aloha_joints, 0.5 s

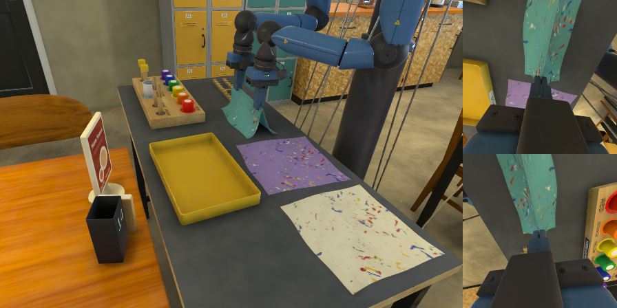R joints -16 -14 110 0 -93 -81, 353 -137 100, 6 1 -100, 99 13 6, 2. L joints -37 -9 106 -2 -95 -45, 331 36 99, 5 1 -100, -99 -13 -5, 2. Torso joints 802. Base. Camera 663 914 509, -23 -81 -54, -97 24 5
[-0.649, -0.158, 1.847, -0.037, -1.651, -0.791, 0.02, -0.285, -0.238, 1.919, -0.006, -1.620, -1.419, 0.02, 0.802, 0.000, 0.000, 0.000]

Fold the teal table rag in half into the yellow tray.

[-0.663, -0.162, 2.042, -0.126, -1.743, -0.843, 0.00, -0.301, -0.259, 2.129, -0.038, -1.692, -1.366, 0.00, 0.802, 0.000, 0.000, 0.000]
